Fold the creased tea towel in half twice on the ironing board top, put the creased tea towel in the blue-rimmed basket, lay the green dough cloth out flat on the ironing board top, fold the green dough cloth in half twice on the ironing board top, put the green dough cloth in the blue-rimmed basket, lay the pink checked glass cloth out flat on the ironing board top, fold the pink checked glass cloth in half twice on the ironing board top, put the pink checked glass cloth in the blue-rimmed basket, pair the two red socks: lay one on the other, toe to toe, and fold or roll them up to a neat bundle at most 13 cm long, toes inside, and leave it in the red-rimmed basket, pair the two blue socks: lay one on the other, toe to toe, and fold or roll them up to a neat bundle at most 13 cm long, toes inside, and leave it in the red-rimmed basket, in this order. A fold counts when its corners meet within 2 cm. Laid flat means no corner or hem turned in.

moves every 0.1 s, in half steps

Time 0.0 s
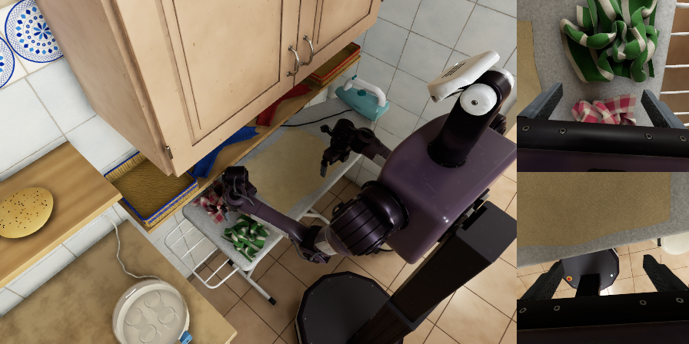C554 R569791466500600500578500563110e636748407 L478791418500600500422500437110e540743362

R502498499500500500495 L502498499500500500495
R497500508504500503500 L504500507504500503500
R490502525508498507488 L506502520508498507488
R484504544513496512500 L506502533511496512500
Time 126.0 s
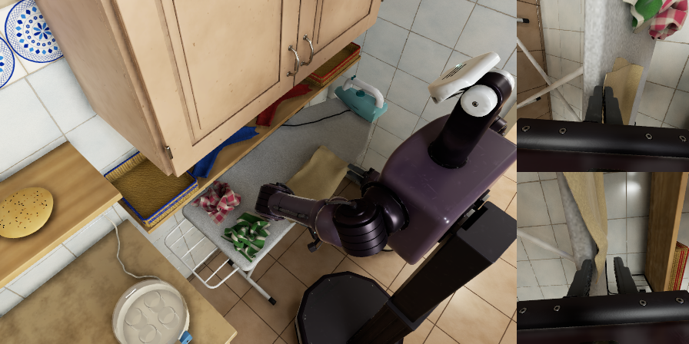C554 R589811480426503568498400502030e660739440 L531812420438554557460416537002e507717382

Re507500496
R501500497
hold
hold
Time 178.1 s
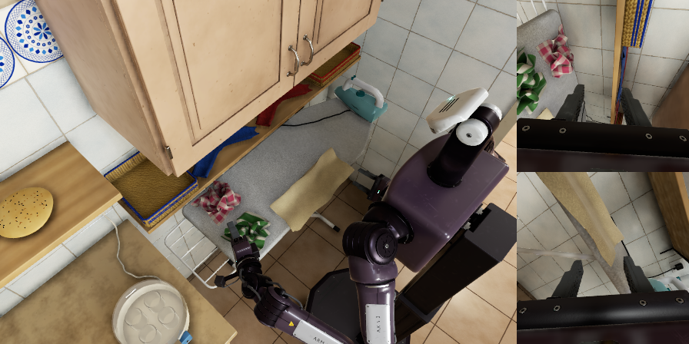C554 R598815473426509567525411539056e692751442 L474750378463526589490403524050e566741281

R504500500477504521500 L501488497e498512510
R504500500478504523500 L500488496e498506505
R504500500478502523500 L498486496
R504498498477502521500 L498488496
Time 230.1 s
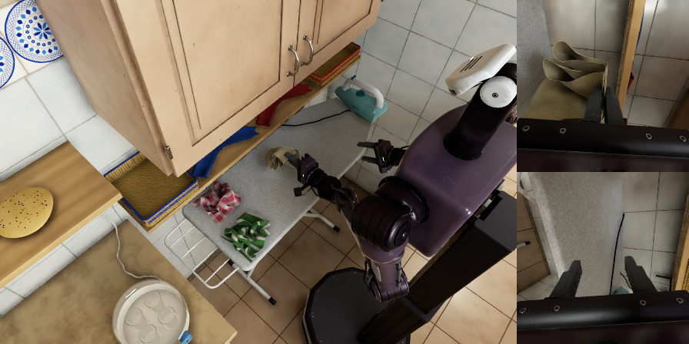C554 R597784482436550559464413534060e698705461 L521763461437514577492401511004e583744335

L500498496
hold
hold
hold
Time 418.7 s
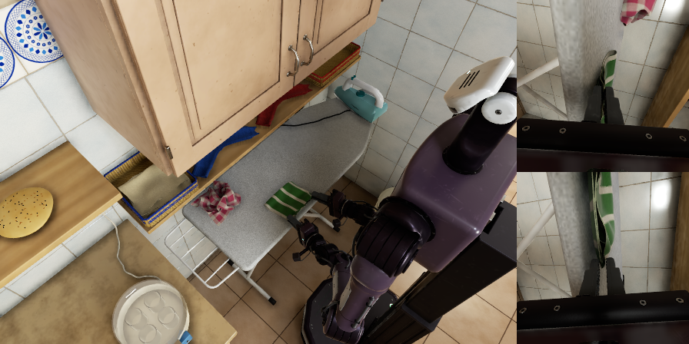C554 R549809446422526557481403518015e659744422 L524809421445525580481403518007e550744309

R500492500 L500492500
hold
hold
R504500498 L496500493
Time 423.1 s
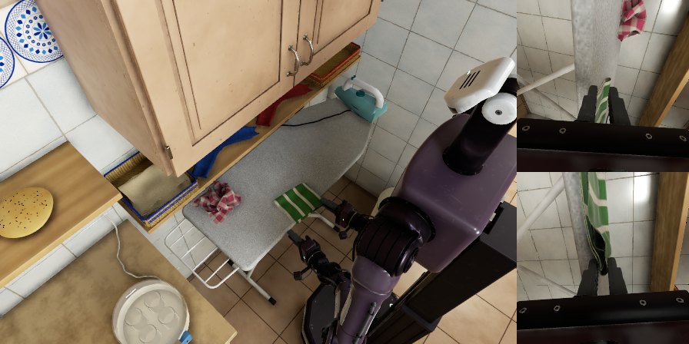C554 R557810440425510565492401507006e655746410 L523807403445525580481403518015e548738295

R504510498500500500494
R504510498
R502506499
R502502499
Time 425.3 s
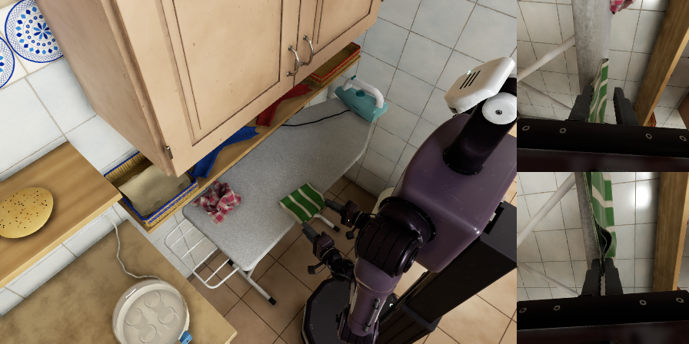C554 R562813440421511560492401507006e658745412 L537809411445511583494401510029e559744306

R506500499501496502500 L509496513503500501500
L506498508
R502498499
hold
hold
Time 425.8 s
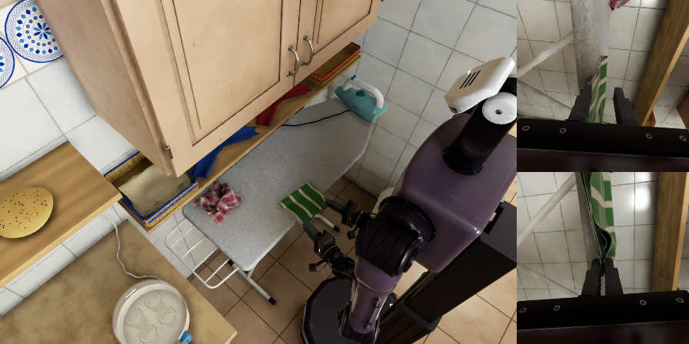C554 R562813440420510559492401506006e659745413 L538808413445511583494401509029e560745308

hold
hold
L498500496501494502500
L495502494501486502508
L494506492500478500500
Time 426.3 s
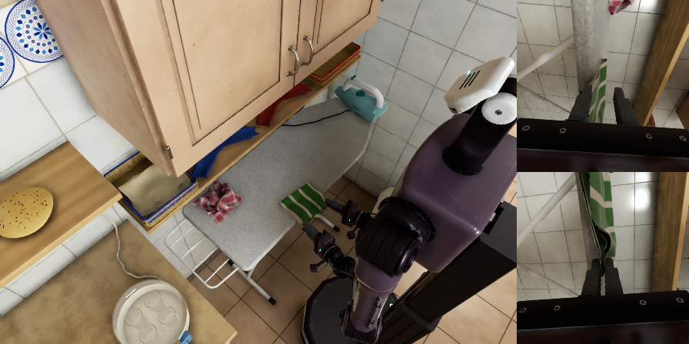C554 R562813440420510559492401506006e659745413 L538809412441510580495401508029e563745310

L493508490500476500514
L491510491500480500500
L490510494500486500515
L487510500
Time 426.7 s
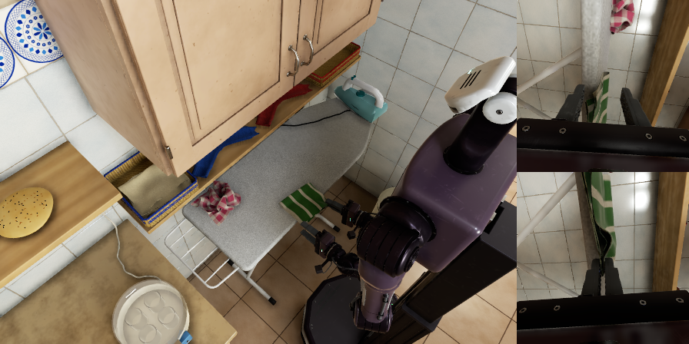C554 R562813440420510559492401507006e659745413 L536811411430510571493401508050e571746316

L485510505
L484506513
L488500515
L490498516
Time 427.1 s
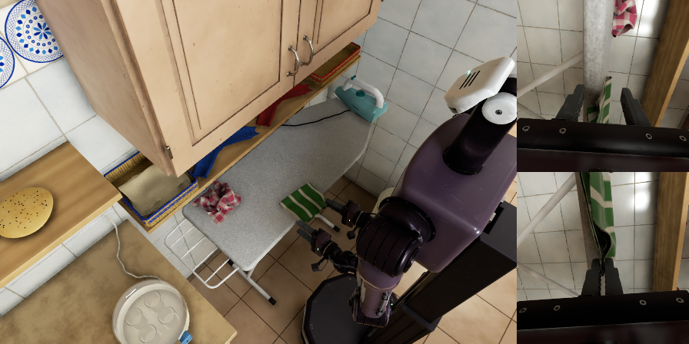C554 R562813440420510559492401507006e659745413 L532812413430510570493401508050e570747320

L493498517500500500490
L499494512
L505488504500500500478
L506486499
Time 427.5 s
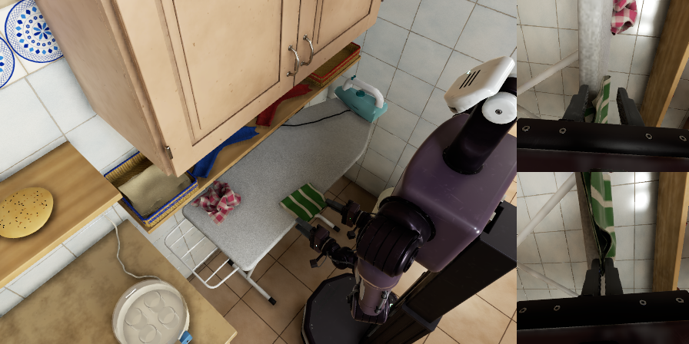C554 R562813440420510559492401507006e659745413 L531811417430510570493401508032e569747321

L506486495
hold
hold
hold
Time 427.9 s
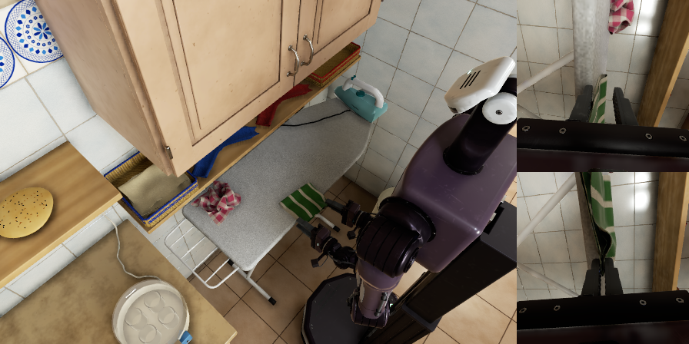C554 R562813440420510559492401506006e659745413 L532810416430510570493401508028e569747319

L502502499502500499490
L502504499500500500481
L502506499
L504508498500500500476
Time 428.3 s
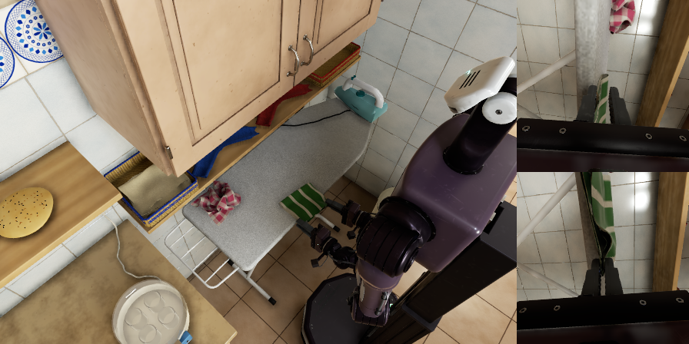C554 R562813440420510559492401507006e659745413 L532811416430510570493401508010e570747320

L503508496
L501506497
hold
hold
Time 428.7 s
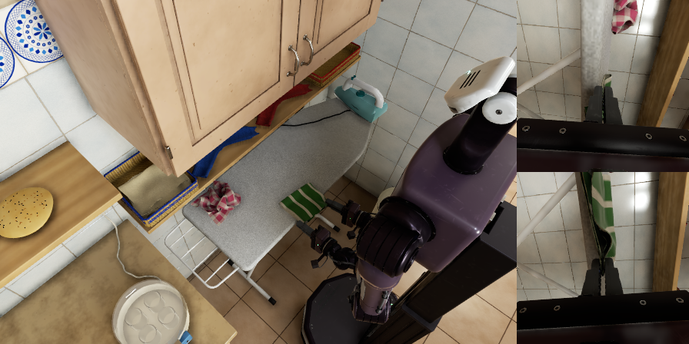C554 R562813440420510559492401507006e659745413 L532812416430510570493401508002e570747321

hold
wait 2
R500494500500500500506 L501496497
R498488501500500500518 L502492499
R500486500 L504490498
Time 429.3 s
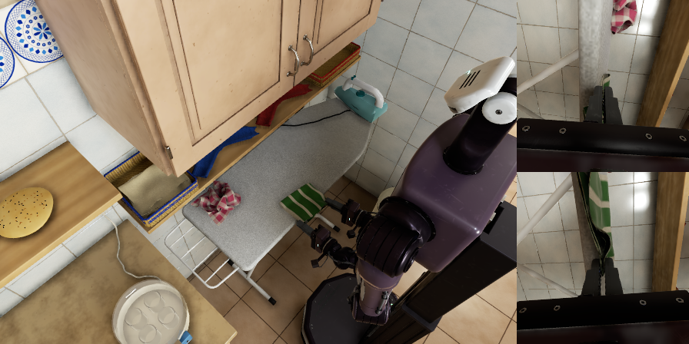C554 R562811441420510559492401507006e660745413 L532811416430510570493401508002e570747321

R502488499 L505492497e493500499
R502492499 L506494499
L504496500
L509496500
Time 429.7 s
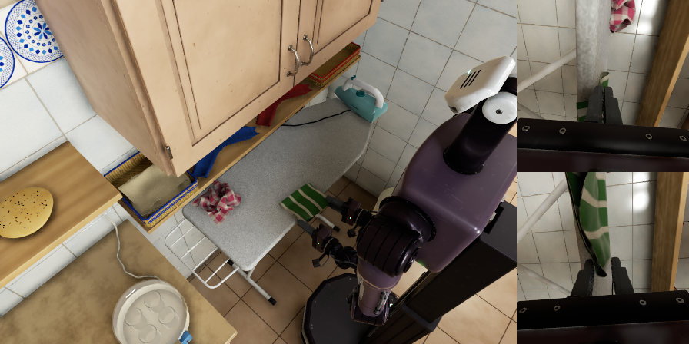C554 R562810441420510559492401507024e661744414 L533810416430510570493401508002e569747320

L509498500
L509498500
L508500498
L506500499
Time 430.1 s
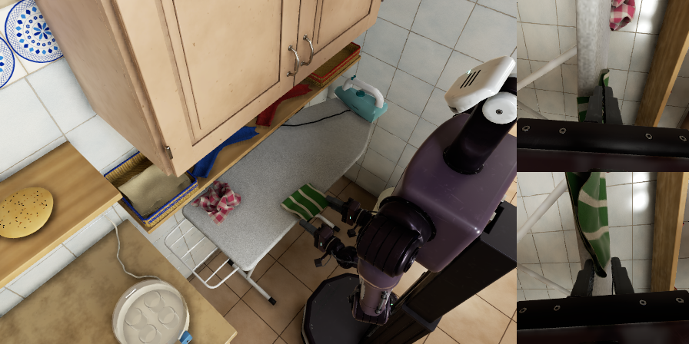C554 R562810441420510559492401507024e661744414 L535810416430510570493401508002e570747321

L504498498
hold
hold
L502500499
hold
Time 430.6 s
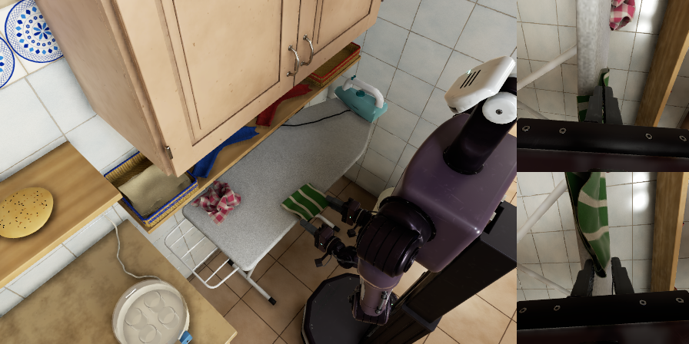C554 R562810441420510559492401507024e661744414 L536810416430510570493401508002e570747321

hold
hold
hold
R501504497500500500488 L501498497500500500510
R500510496500500500476 L501494497500500500518
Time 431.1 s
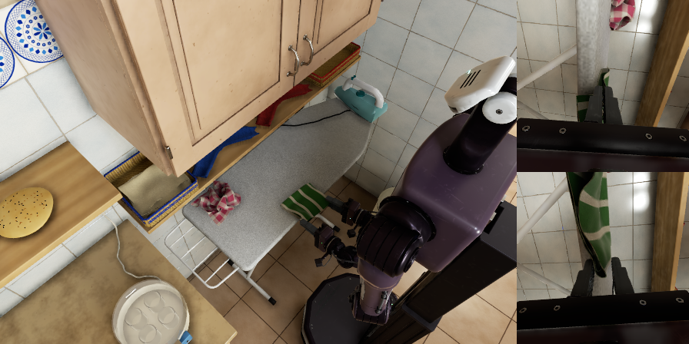C554 R562811441420510559492401507024e661744414 L535810417430510570493401508002e570747321

R500512496 L501490497
R504512498 L499488498
L498494496
L498498496500500500504
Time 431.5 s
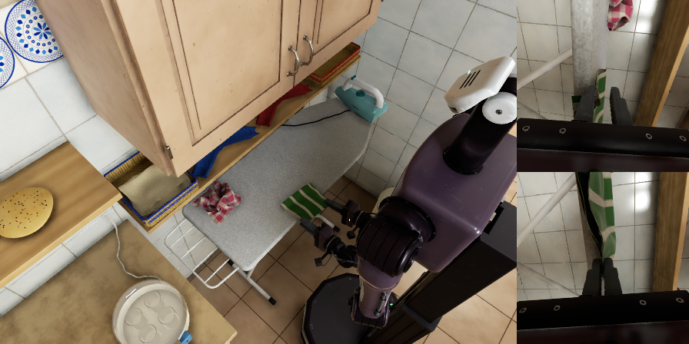C554 R562813440420510559492401507004e659745413 L535808416430511570493401508024e569747319

L496498493
L492498488500500500510
L489498488
L489498488503500501514
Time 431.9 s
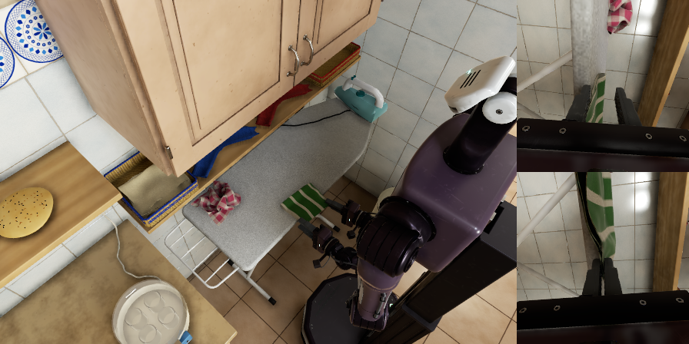C554 R562813440420510559492401507004e659745413 L533808414430511570493401508041e568747317

L492504493
L492512497500500500512
L494516505
L497520508500500500504
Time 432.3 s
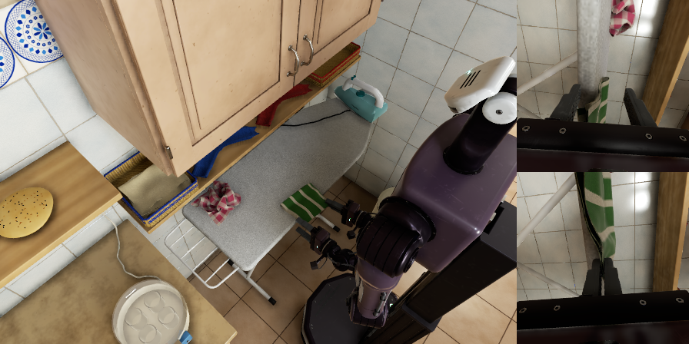C554 R562813440420511559492401507004e659745413 L531811415430510571493401507064e568747319

L502520513
L506518517
L513512520
L519506520
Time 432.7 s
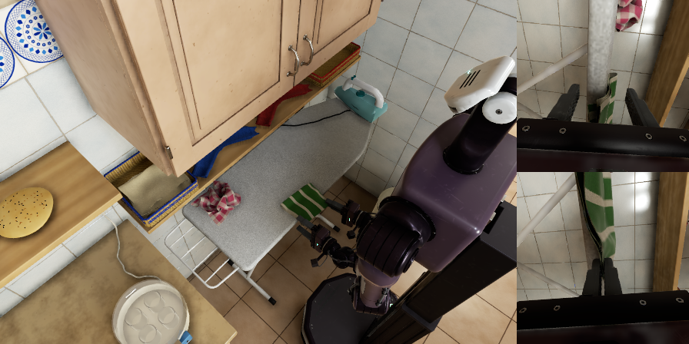C554 R562813440420511559492401507004e659745413 L533815419430510571493400507064e571747327

L519500515
L514498511
L507500505
hold
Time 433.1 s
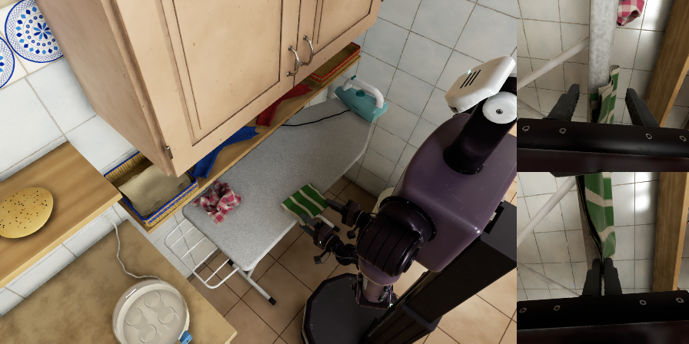C554 R562813440420510559492401507004e659745413 L536815421430510570493401507064e574747330

hold
hold
L504492498500500500494
L504486500500500500488
L502486499
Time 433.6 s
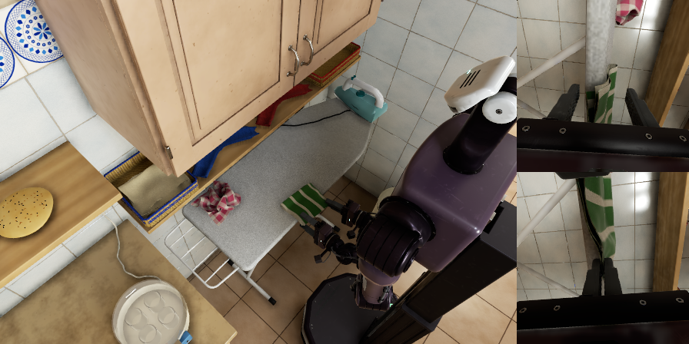C554 R562813440420510559492401507004e659745413 L536814421430510570493401507064e573747329

L500488496500500500482
L503490492
L503490489500500500488
L503490492
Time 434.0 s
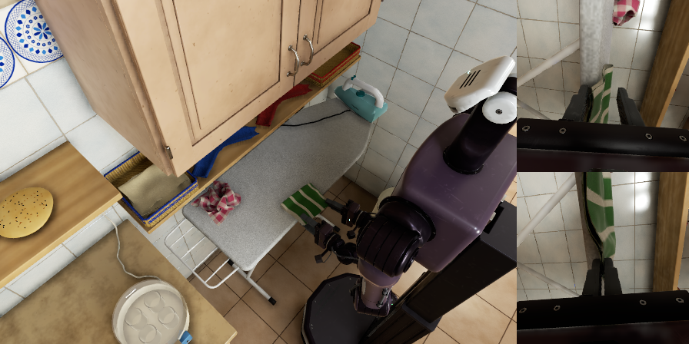C554 R562813440420510559492401507004e659745413 L536811420430511570493401508038e572747325

L503492492501500502494
L503492492
L503492492500500500496
L502494495
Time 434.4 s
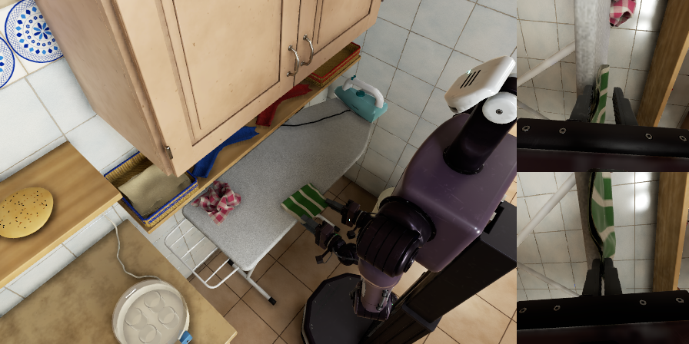C554 R562813440420510559492401507004e659745413 L536810419430510570493401508028e571747323

hold
hold
hold
L502502499500500500492
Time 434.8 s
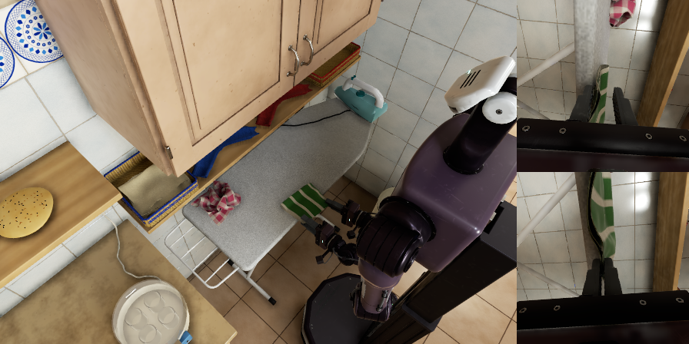C554 R562813440420510559492401507004e659745413 L537810419430510570493401508021e571747322

L503506496500500500482
L503508496
L501510497500500500495
L502510499500500500495
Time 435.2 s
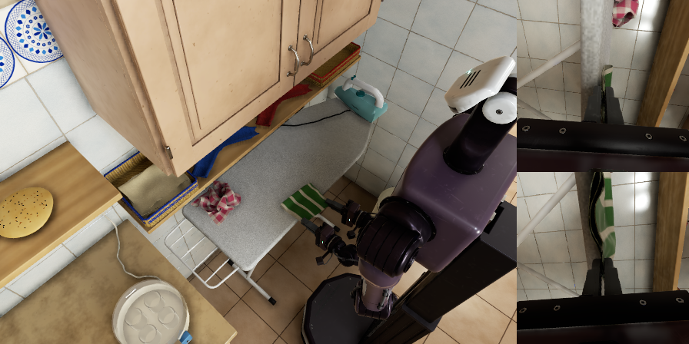C554 R562813440420510559492401507004e659745413 L537812419430511570493401508004e572747324

L501508497
L501504497
hold
L502500499500500500490
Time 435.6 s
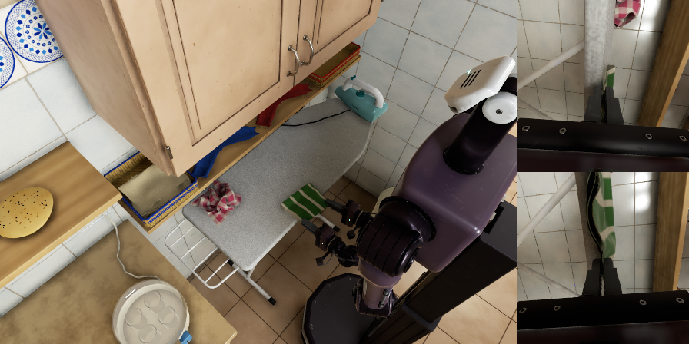C554 R562813440420510559492401507004e659745413 L537813419430511570493401508004e573747325

hold
hold
hold
hold
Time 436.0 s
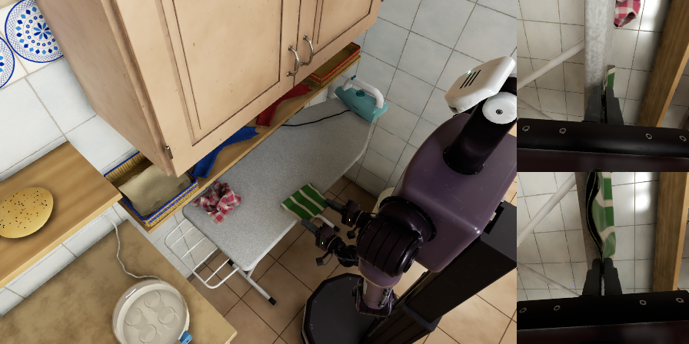C554 R562813440420510559492401507004e659745413 L537813419430511570493401508004e573747326

hold
hold
R498490501 L497488499
R493480504 L495478503
R490472507497500499500 L492472506499500498500
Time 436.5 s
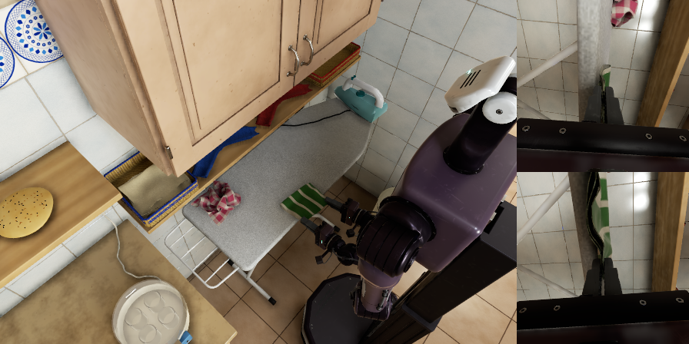C554 R561810441420511559492401507004e660744414 L536810419430511570493401508004e572747323

R488466511495500496500e521492537 L488466508498498496500
R483460515494500492500 L484460513494500492500
R480456519491500491500 L482456518490500489500
R479454520487500488500 L480454519489500488500
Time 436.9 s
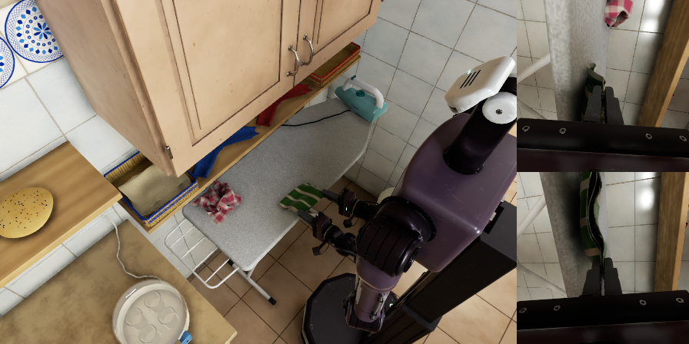C554 R557801445421520558486402514004e666742422 L532801423430520569486402514004e566747316

R479454520486500485500 L479454520486500487500
R478454518485498483500 L478454518485500483500
R478456518485498483500 L478454518485500483500e468496490
R477458521485500483500 L477458521485502483500
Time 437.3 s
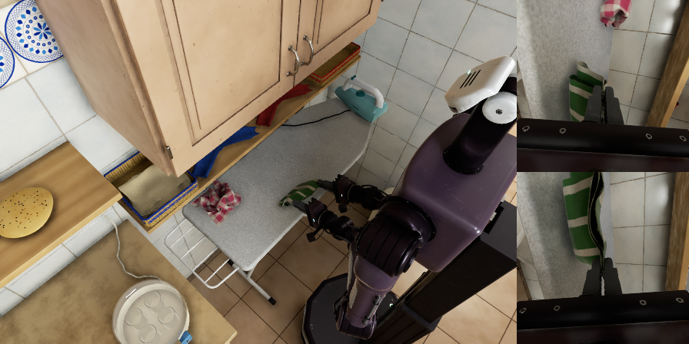C554 R552791450425537555473407525004e670738431 L527791428434536566474407525004e559746312

R477460521485500483500 L477462521484500481500
R475462522484500481500 L474464520482500482500
R475466522482500482500 L476466523482500482500
R473468523482500482500 L476466523484500481500
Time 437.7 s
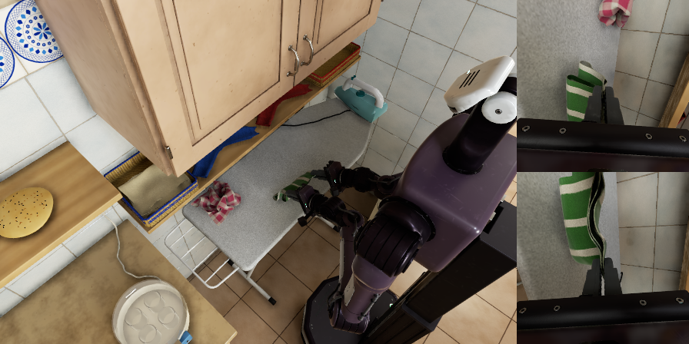C554 R546784455431553549461416537004e669737437 L521783433440553560461416537004e555746315

R472470523483500480500 L473468523483500480500
R473474523483500480500 L472474523481500480500
R475480522482500482500 L473482523482500482500
R479494520486500485500 L478496518486500485500
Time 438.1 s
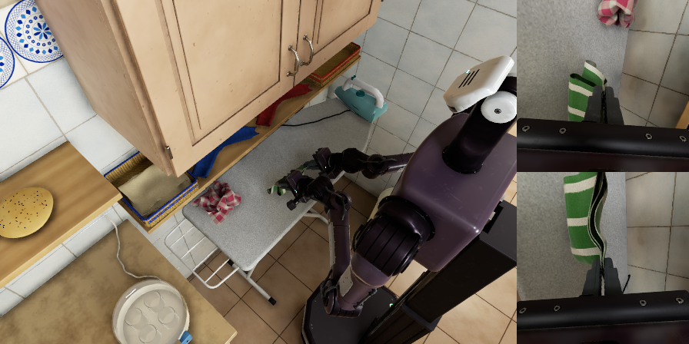C554 R540779461440568541450428547004e663738440 L515779439449569552450428548004e552747324

R482510518489500488500 L481512516489498488500
R481534516491500491500 L483532515493498490500
R481552512493500495500 L484552513494500492500
R489558505 L488558508498500496500
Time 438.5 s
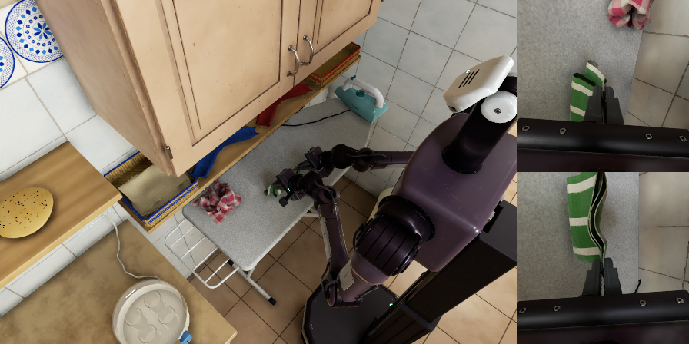C554 R536788465444574537445434551004e657741437 L511788443454575547445434551004e554747331

R498556501503500501500 L497554499503500501500
R512548487508498507500 L513548486509502509500
R524540477514500513500 L526542476514502515500
R530536471515500517500 L530536471515500517500
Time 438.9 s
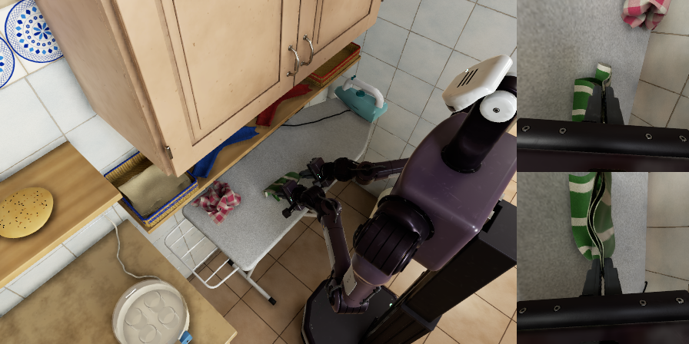C554 R539799462439568541450427546004e658740437 L514799440448568552451426546004e557747326

R532532470516500519500 L529532469515500517500
R529528474516500519500 L527530473518500518500
R526526476518500518500 L523528475519500520500
R523524475519502520500 L524522477517500520500
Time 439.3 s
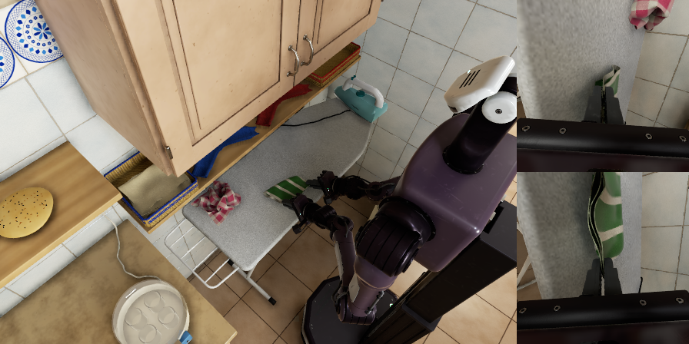C554 R545805456430553549461415536004e663740433 L520805434440552560462415536004e560747320

R525520474519502520500 L528520475517500520500
R530516471519500520500 L528516472519500520500
R530514471519500520500 L530514471518500518500
R528512475515500517500 L528510475515500517500
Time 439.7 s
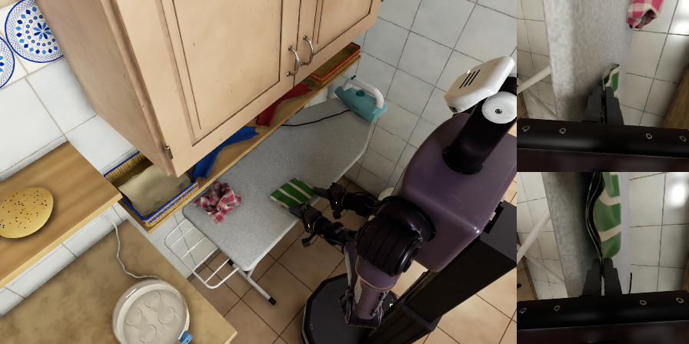C554 R551809450424534555475406524004e663742426 L527809428434535566475406524004e564747318

R523508479513500516500 L522508477514500515500
R518506482511500512500 L518506482511500512500
R512502485508500507500 L513504486509500509500
R507500492505500504500 L507502492
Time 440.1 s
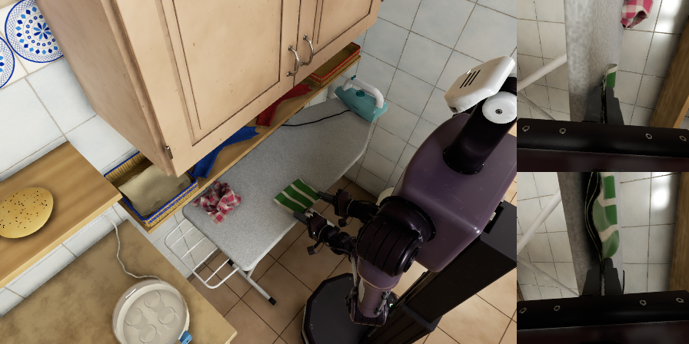C554 R555810447422525557482403517004e662743422 L530810425432524569482403517004e568747320

hold
hold
L501498497
hold
hold
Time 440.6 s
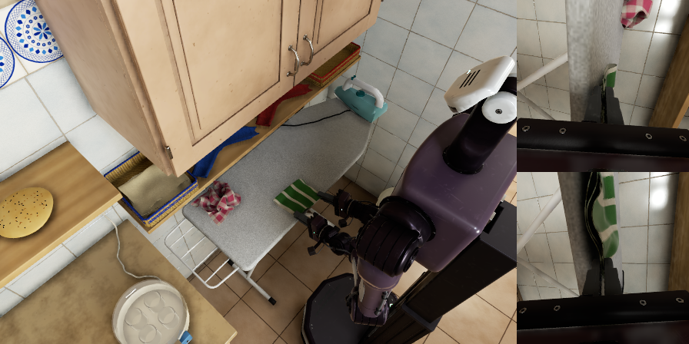C554 R555810447422524557482403517004e662743421 L530810425432524569482403517004e568747320

hold
L500494500501500502510
L498490501501500502520
L498488501
L497488499
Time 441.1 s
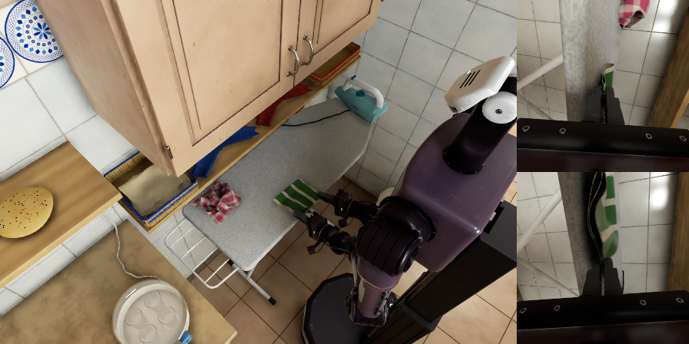C554 R555810447422524557482403517004e662743421 L530809425431524569483403516012e568747319

L499492498
L500496496
L495498489
L487496480
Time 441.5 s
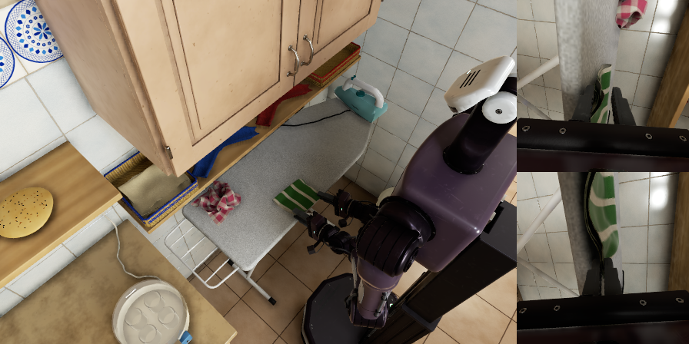C554 R555810447422524557482403517004e662743421 L529808425431524569483403516024e567747318

L486496473
L486498469500500500504
L490498467
L498498465500500500506
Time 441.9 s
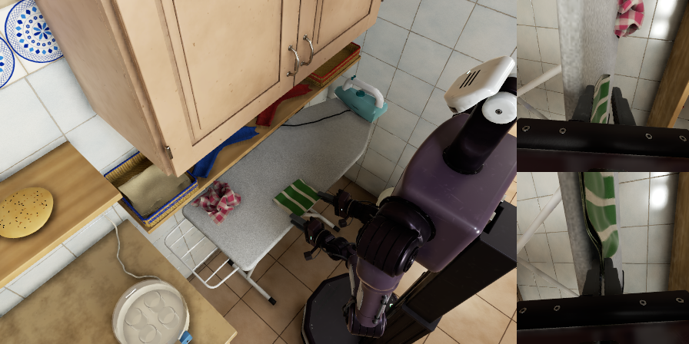C554 R555810447422524557482403517004e662743421 L526807418431524569483403517024e565746312

L511496465
L521496467
L518498478
hold
